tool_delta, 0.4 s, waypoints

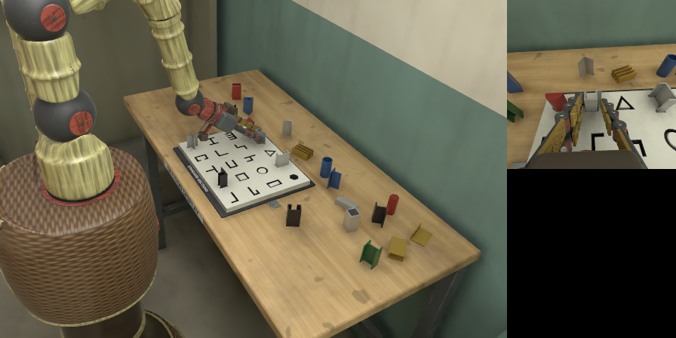R 38 815 1245, 68 62 39, 49 1 -87, 33. Base. Camera 876, 3 61 79, 100 -4 0

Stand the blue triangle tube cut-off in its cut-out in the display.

R518476459508490498500 B500500500
